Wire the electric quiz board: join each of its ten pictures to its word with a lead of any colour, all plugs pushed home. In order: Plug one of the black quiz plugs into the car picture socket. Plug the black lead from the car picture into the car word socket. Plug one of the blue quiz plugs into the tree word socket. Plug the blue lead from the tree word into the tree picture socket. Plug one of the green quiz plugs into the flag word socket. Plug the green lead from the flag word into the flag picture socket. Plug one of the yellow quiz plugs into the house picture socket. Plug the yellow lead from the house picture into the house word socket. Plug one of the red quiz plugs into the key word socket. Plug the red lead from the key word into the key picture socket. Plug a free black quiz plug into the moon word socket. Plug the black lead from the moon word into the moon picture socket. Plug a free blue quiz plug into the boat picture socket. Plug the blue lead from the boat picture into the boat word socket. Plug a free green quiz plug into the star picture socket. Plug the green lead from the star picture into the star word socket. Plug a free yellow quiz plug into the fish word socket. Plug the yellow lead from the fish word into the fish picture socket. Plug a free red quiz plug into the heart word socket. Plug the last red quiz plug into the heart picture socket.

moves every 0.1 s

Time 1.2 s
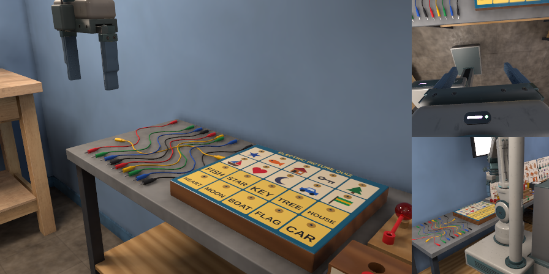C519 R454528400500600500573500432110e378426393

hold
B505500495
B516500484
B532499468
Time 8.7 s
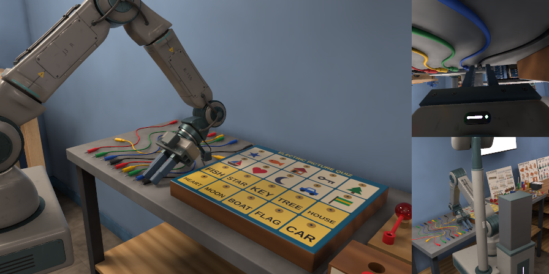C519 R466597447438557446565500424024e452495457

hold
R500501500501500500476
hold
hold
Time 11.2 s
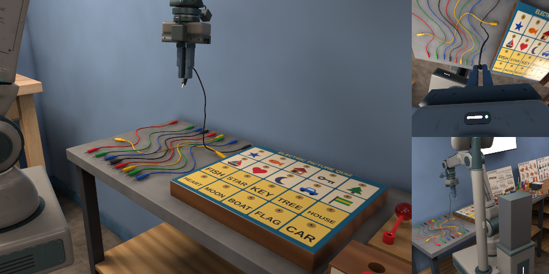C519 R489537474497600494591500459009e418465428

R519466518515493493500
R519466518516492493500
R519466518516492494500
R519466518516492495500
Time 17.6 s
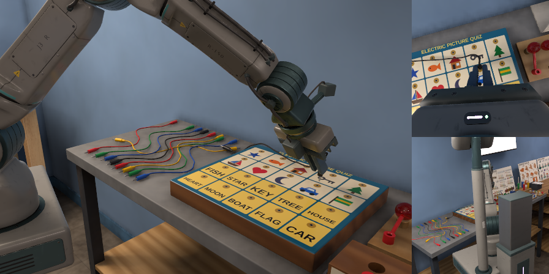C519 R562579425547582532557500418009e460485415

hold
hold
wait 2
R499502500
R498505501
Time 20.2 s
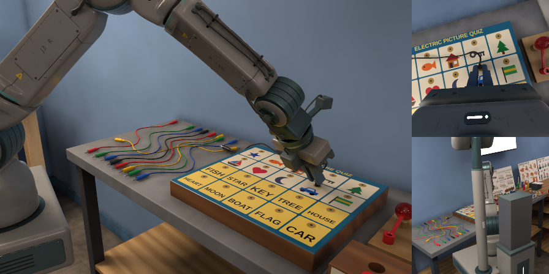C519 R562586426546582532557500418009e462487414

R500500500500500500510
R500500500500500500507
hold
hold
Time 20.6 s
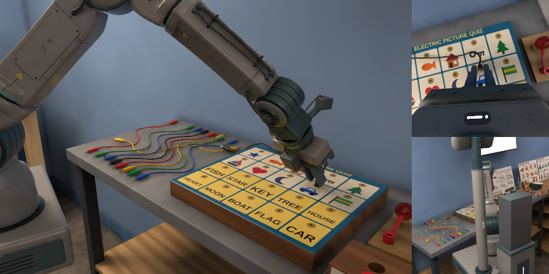C519 R562586426546582532557500418016e462487414

R499498500
R497494498
R493487495
R488478492499500502500
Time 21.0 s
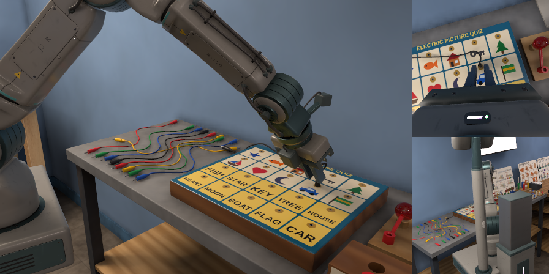C519 R561583425546582532557500418016e460485414

R486471490498500504500
R489462493496500506500e483488514
R494457496495500507500e486491516
R497454499495500508500e490494514
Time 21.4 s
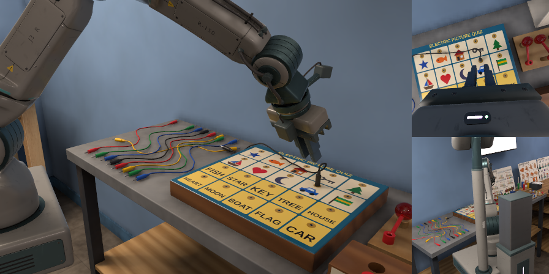C519 R556568422540587528557500418016e453480418

R498455498495500508500
R499461498495500507500
R499470499496500505500
R499483500
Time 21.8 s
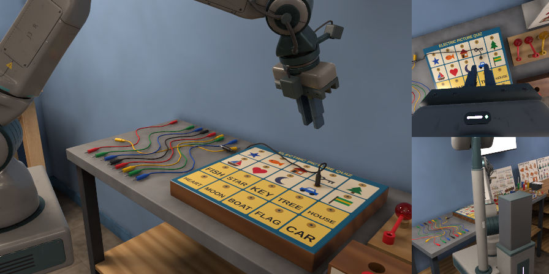C519 R556551421532592522557500418016e451479421

hold
hold
hold
hold
R498500504499502502508
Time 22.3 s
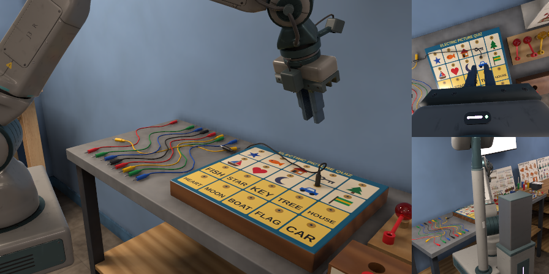C519 R555550421531592522557500418016e451479421

R495500510498504503500
R491500519497508505500
R487500526496511508500
R485501531495513510500
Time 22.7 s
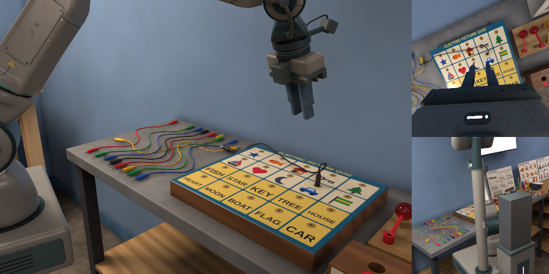C519 R551550430525596513546500411024e449479427

R484501533495514510500
R484501533496515511500
R484501533497515511500
R484501533497514511500
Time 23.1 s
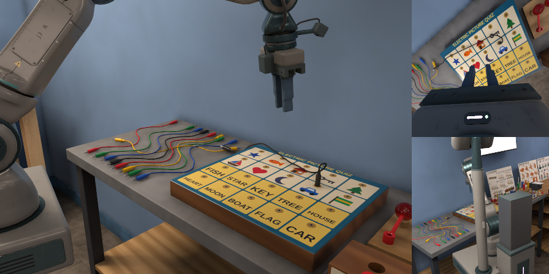C519 R544550444512599504526500403024e449481437

R483501534497514511500e505513523
R484500534498514512500e507515522
R484501534499515512500
R484500533500515512500
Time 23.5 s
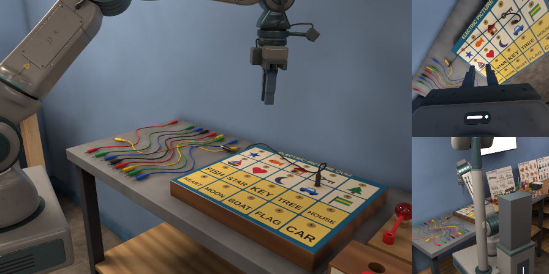C519 R536550458496600500505500400024e451487445

R484501533501514512500
R485501534501514512500
R485501533501514511500
R486504531502514511500
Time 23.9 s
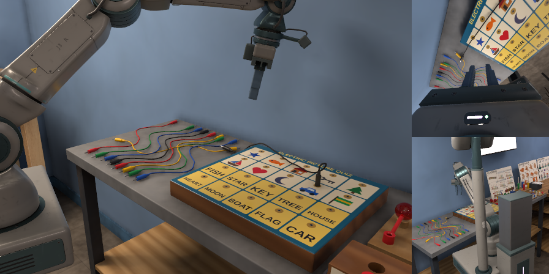C519 R529551472480598503484500401024e455493450

R487509529503514511500
R490518524504515511500
R492524519504515511500
R494529516505514511500
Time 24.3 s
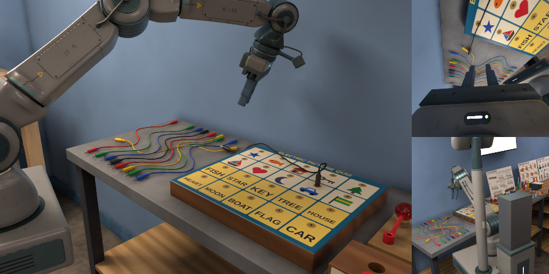C519 R525559482466593513463500407024e459498452

R494531515505514510500
R494531514506515510500
R494531514506515510500
R496531513507514509500
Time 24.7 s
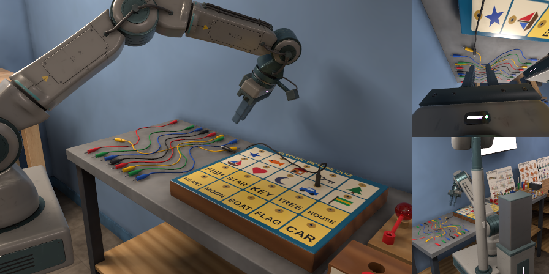C519 R522573488457586529444500417024e463503452

R496530512507514508500e507510501
R496528510506513507500e506509501
R497525509506510506500e505508501
R498519506504507504500
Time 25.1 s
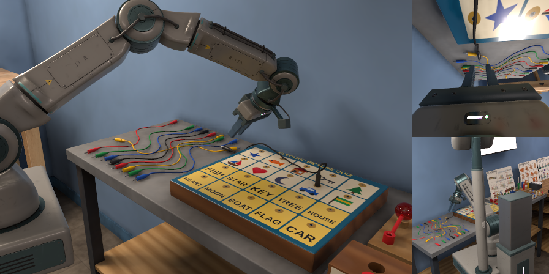C519 R521584492455578543431500428024e466507453

R498513503
R499505502501501500500
hold
R500500500
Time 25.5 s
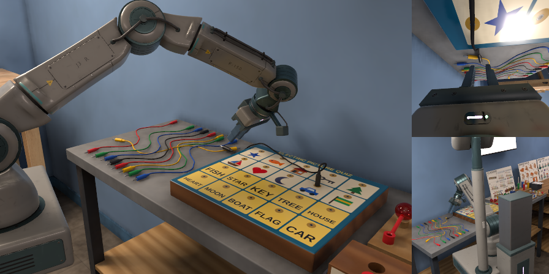C519 R520586492455577545429500429024e466508453

hold
hold
hold
R498503502500499500495
R495507505
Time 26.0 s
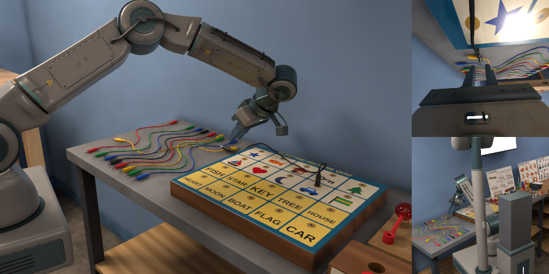C519 R520587493455577545430500429019e466508453

R491512509500498500500
R490515510500497500500
R493515507500497500500
R496513503500498500500
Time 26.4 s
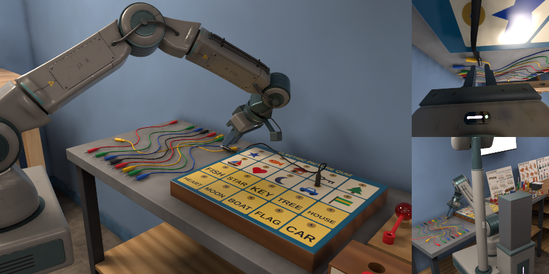C519 R517592496453577543432500426019e466509456

R498509501
R499506501
hold
R500501500
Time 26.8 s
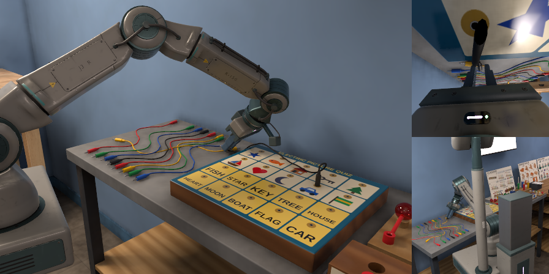C519 R516595497453577543433500426019e466511456

hold
hold
R500500500500500500490
hold
hold
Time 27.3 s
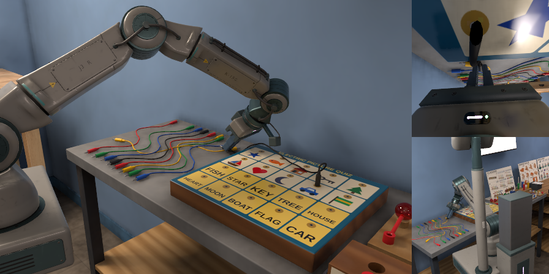C519 R516595497453577543433500426010e466511456

hold
R500498500
R500495500
R497493498
R492493494500500501500
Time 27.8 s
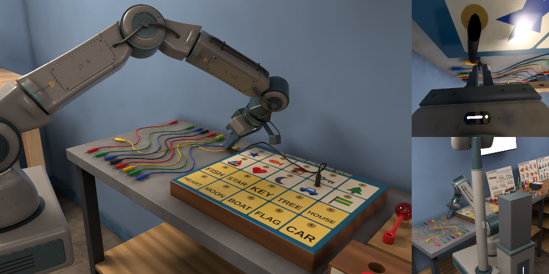C519 R516594496453577543433500426010e466510456

R487495491501501501500
R483499488502502502500
R481501486502502502500
R480502486501502502500
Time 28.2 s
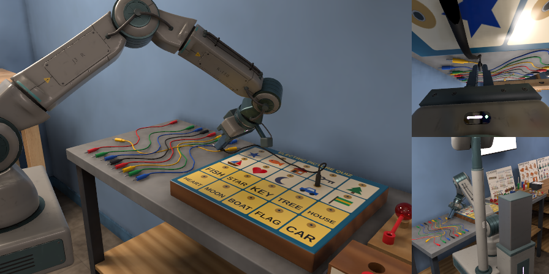C519 R509593491452575546431500427010e462503454

R483503488501502502500
R489506492501501502500
R495508496501501501500
R499508499
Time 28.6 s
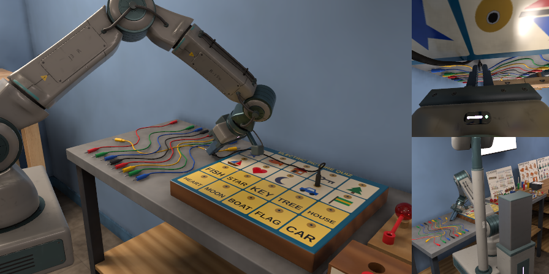C519 R504595488452573548430500429010e461501452

R500506500
hold
hold
hold
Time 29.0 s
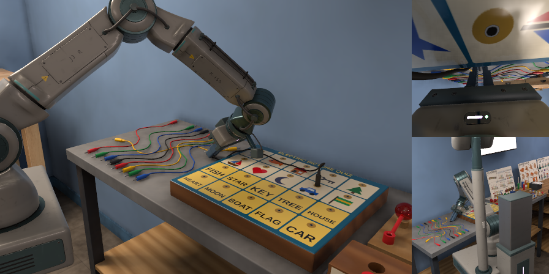C519 R504597488452573548429500429010e462501453

hold
hold
R500500500500500500507
hold
hold
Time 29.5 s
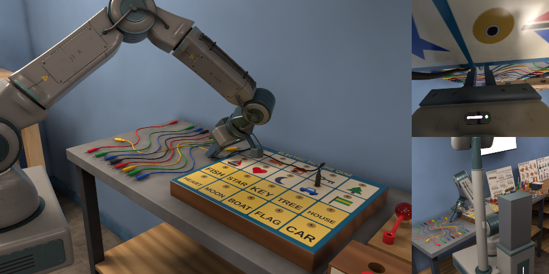C519 R504597488452574548429500429017e462501453

hold
hold
R500501501
R500502502
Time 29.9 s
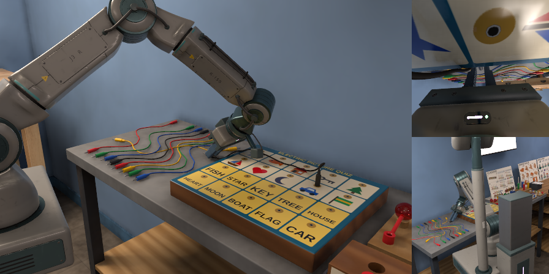C519 R504597488452574548429500429017e462502453

R500503502
R500502502
hold
hold
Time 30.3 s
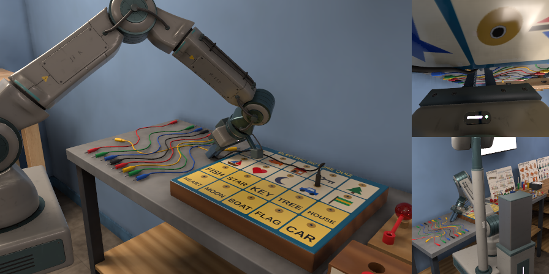C519 R505598488453574548429500429017e462502453

hold
hold
R499501501501499501483
hold
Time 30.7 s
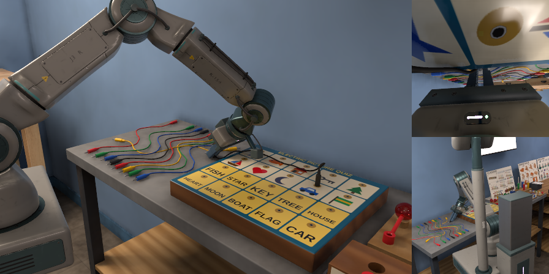C519 R504598488452574548429500429010e462502453

hold
hold
R500500502
R500496502
R500488500499498500500e495496503
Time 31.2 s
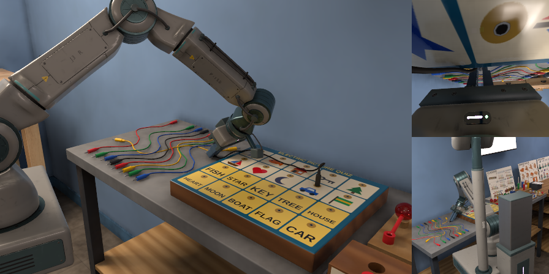C519 R504597489452573548430500429010e462502453

R502478496497496497500
R504468492494494494500
R508461485492492492500
R510456481491490490500
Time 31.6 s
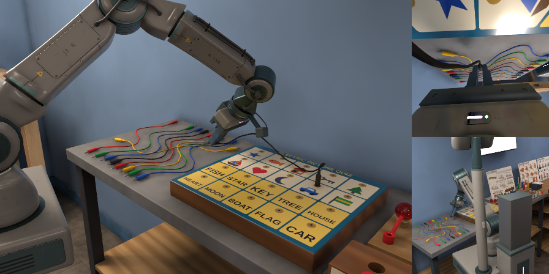C519 R506584485454580539436500423010e456496453

R512454477491489489500
R513454475491488488500
R513456473492488488500
R514461471492489487500e485486495
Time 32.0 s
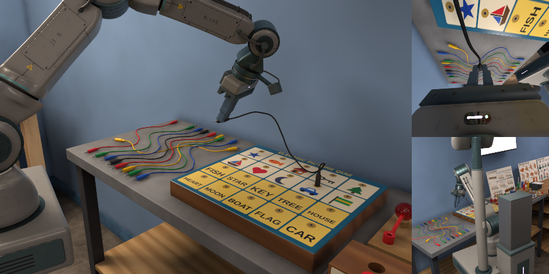C519 R512565475464591521449500414010e449487449

R515469467492489487500
R517479463493489487500
R519489458494489487500
R520495455494489487500
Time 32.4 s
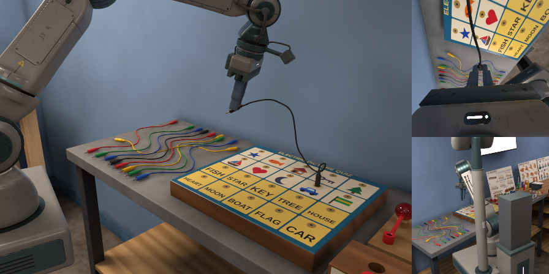C519 R520555460480598508464500407010e445483446

R520498455495489486500
R520498455496489485500
R519498453496489485500
R519497454496488485500
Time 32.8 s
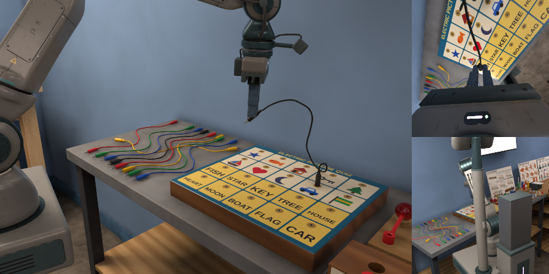C519 R529554441500600501480501402010e442478440

R519497454497488485500
R518498454498489485500
R518498453498489485500e495492482
R518498453499489485500
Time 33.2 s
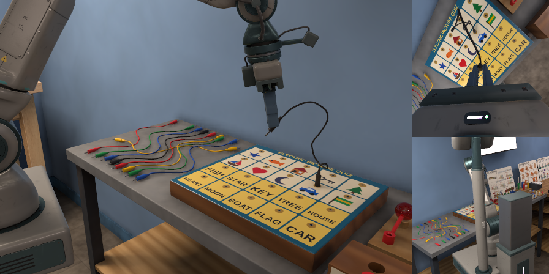C519 R537553421522598500497500400010e439474431

R518498453500489485500
R518498453501489485500
R517501456501489485500
R515507461502489485500
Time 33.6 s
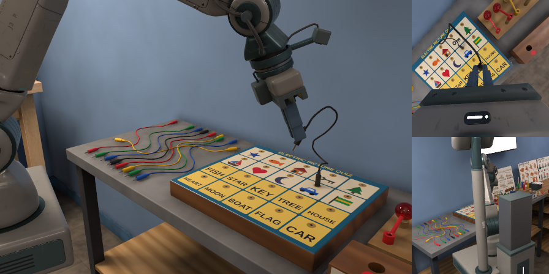C519 R545553402541591506514500401010e440472420

R512517469503489485500
R508526477503488485500
R504534484503488485500
R501535488504489485500
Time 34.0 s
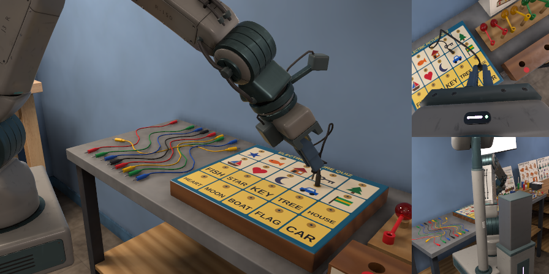C519 R549563391557580518530500405010e443473407

R500533492505490487500
R500528496504491489500
R500523499503494492500
R499518500502496495500
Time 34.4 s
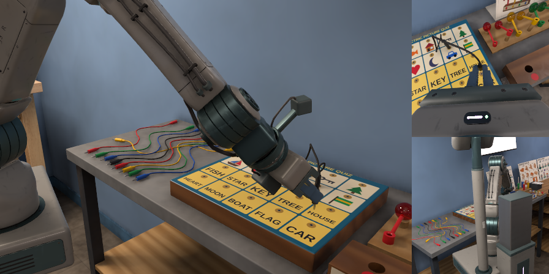C519 R549576388566569530541500409010e447477395

R499513501
R500508500
hold
hold
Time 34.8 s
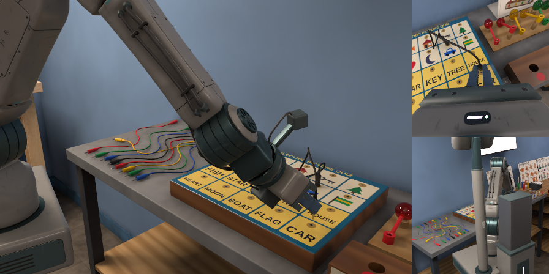C519 R549580388567568532543500410010e449479393

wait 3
R500499501
hold
R500500501
hold
hold
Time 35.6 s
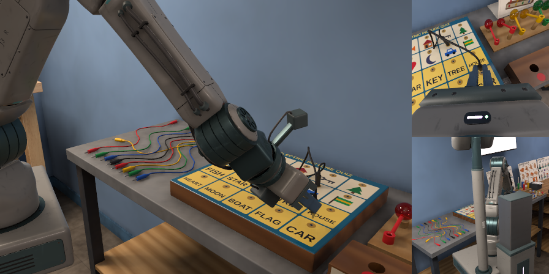C519 R549580388567568532543500410010e449479393

R500503500
R499505499
R499507499
R500507499
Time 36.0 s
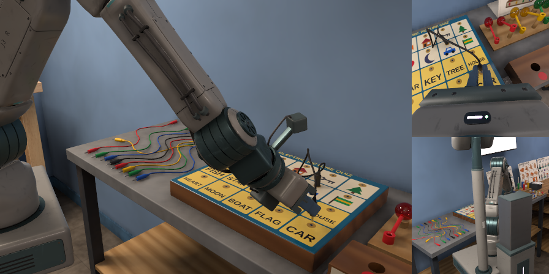C519 R549582388567568532543500410010e450480392

R500507500
R500505500
hold
R500504500
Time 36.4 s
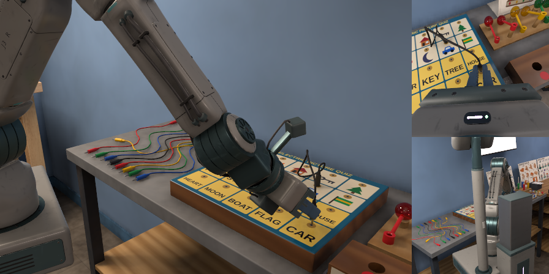C519 R549583388567567532543500410010e451480392

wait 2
R500501500
R500498500
R499495500
R499493500499500502500
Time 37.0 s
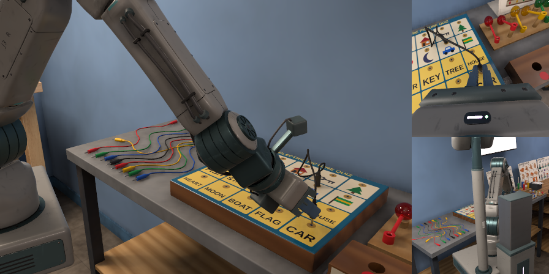C519 R549582388566568532543500410010e450480392

R500496500498500504500
R500498500498500505500
hold
R500499499499500501500
